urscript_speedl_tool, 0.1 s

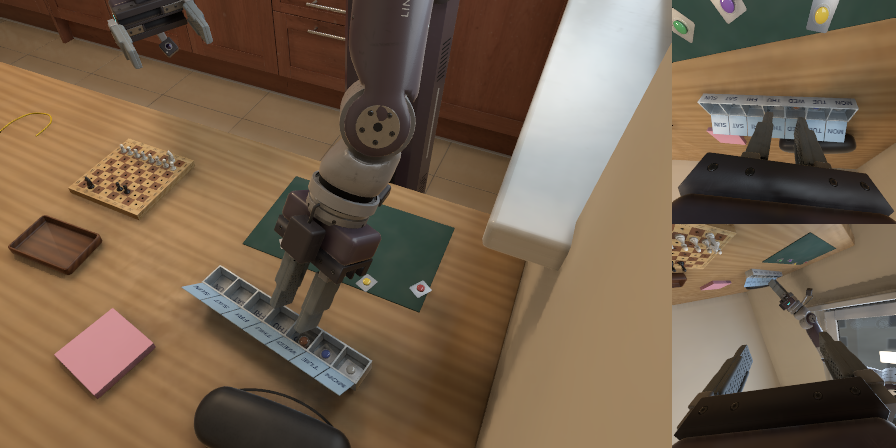R -235 331 648, 51 7 -86, 86 -9 51, 94. L -45 452 291, -36 87 -34, 68 0 -73, 32. Camera 500, 0 74 68, 100 0 0

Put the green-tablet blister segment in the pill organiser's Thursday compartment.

speedl(in_tool([-0.001, 0.002, -0.003, 0.00, 0.00, 0.00]), a=5) # right
rq_move(0) # right
speedl(in_tool([0.082, -0.185, -0.072, 0.31, 0.08, 0.56]), a=5) # left
rq_move(165) # left
